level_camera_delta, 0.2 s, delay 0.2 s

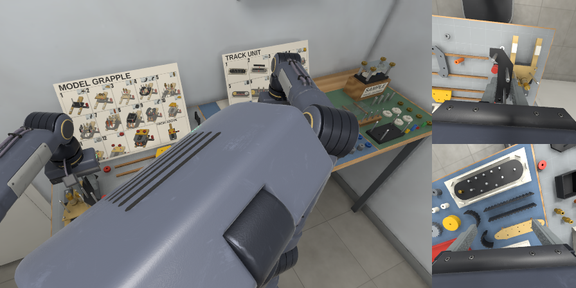R 215 588 655, 0 100 0, -99 0 -14, 110. L -333 595 380, 1 100 1, -92 1 -40, 27. Base. Camera 749, 3 73 68, 100 -4 0

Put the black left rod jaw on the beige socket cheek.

R500500500 L434505439499501501473
